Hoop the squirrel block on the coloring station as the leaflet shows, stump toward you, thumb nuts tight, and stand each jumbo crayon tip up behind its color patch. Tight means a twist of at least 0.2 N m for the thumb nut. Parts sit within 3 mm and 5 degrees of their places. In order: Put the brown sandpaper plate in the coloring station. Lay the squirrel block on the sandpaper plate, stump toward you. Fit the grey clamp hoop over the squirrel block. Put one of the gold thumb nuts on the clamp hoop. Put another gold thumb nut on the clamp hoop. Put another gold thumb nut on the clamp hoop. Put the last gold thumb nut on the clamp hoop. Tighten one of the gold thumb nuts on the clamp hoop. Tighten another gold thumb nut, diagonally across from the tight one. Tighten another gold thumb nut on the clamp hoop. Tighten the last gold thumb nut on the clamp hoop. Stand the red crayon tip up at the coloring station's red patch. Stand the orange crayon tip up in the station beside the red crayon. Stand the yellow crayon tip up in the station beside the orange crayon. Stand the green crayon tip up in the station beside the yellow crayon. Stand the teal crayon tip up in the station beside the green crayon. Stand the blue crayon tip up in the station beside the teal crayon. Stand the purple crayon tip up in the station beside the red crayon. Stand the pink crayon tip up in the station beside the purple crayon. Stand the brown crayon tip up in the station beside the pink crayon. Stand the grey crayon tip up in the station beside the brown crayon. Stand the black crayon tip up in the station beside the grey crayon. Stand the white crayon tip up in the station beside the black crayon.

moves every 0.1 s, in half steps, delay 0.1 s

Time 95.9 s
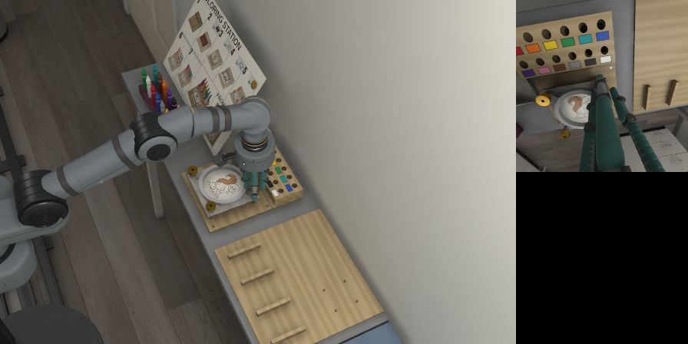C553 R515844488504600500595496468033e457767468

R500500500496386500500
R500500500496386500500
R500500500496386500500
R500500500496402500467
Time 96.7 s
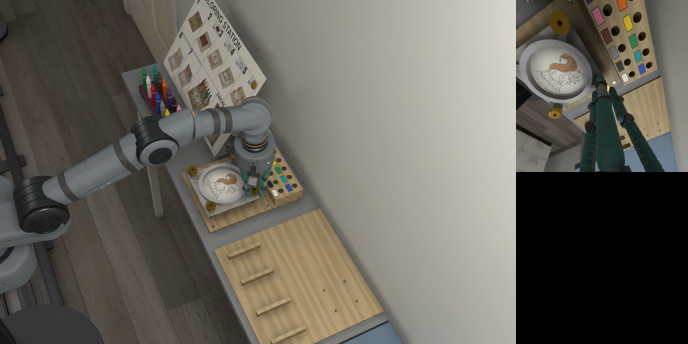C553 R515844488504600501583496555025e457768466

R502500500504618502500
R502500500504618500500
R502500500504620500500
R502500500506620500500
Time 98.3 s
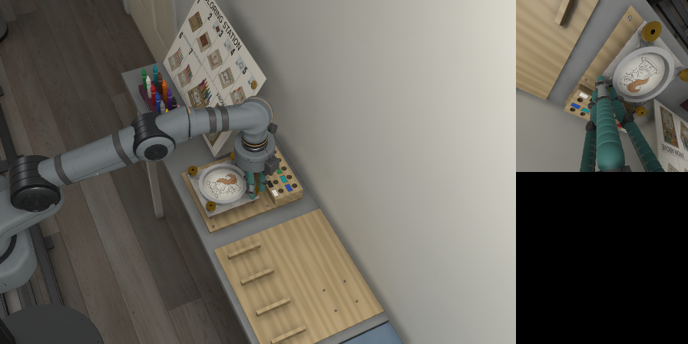C553 R515844488503600500401503486025e455774474

R502500498506620500500e500526502
R500500498504620500500
R500500498504620500500
R500500498504610500500
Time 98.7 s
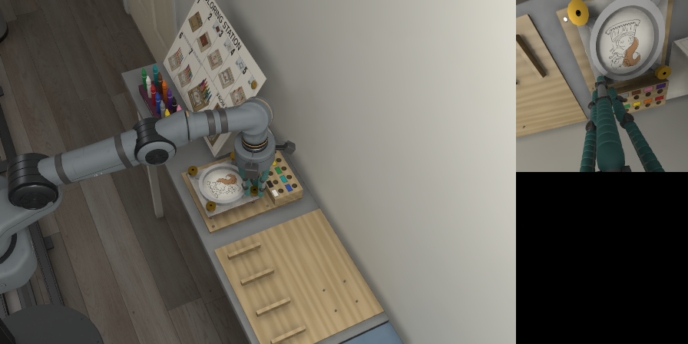C553 R515844488504600501428502569024e455779474

R500500498502568500500e502502500
R500500498502524500500
hold
R500500498500500500500
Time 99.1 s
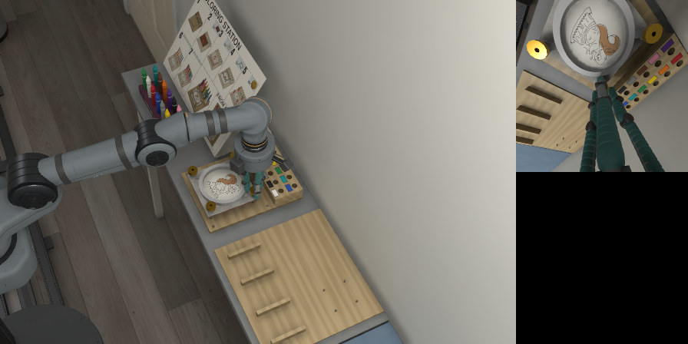C553 R515844488504600501473501596024e455780475

hold
hold
R500500498498450500510
R500500498496400500508
R500500500496380498500
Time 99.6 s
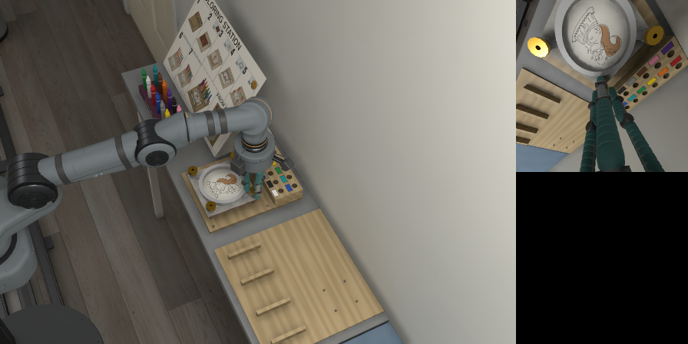C553 R515845488504600501460501592026e455780474

R500500502496378498500
R500500504496380498500
R500500502496382500500
R500500500496382500500
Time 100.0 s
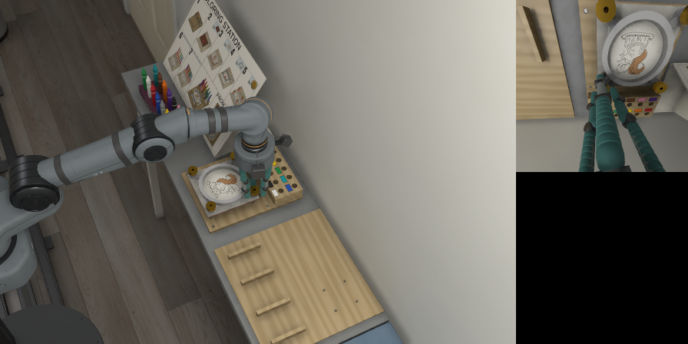C553 R515845488504600501401504515033e455773473

R502498500496382498500
R500498500496380498500
R500500502496380500500
R500500500496382500500
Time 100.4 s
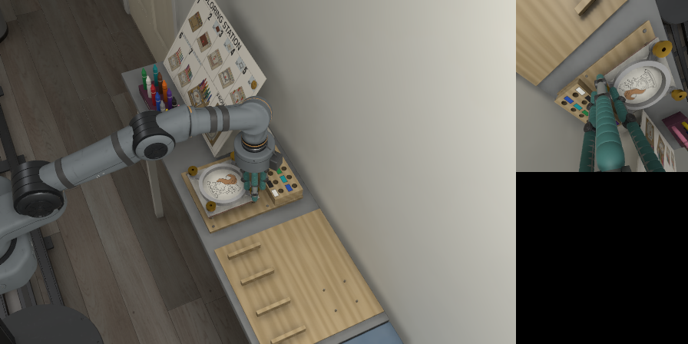C553 R515844488504600500427503432033e456769471

R500500500496382500500
R500500500496382500500
R500500500496382500500
R500500498496382500500e502494496
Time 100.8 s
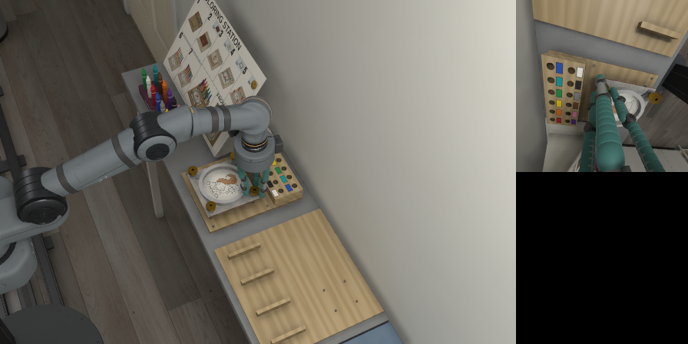C553 R515845488504600500508500400033e456768469

R500500500496382500500
R500500500496382500500
R500502500496380500500
R500500498496380500500
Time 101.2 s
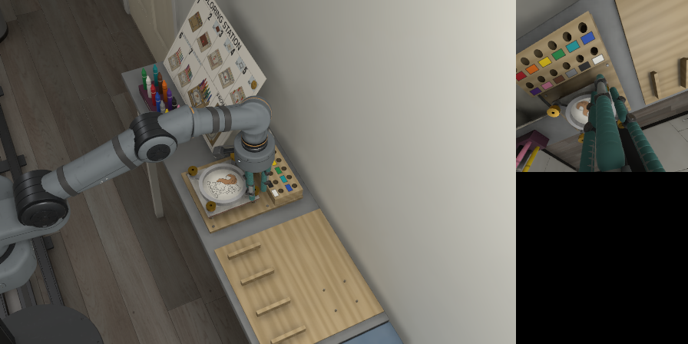C553 R515845488504600500582497443033e457768468

R498500500496382500500
R500498500496380500500
R500500500496380500500
R500500500496382500500
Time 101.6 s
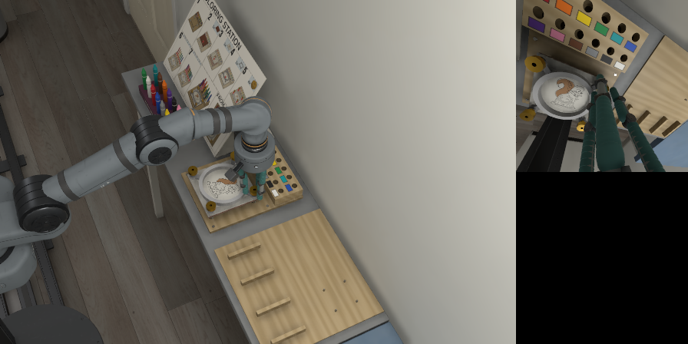C553 R515844488504600501596496529033e457768466

R500500500496398498467
R500500500500480500500
R500500500502568500500
R500500500504612500500
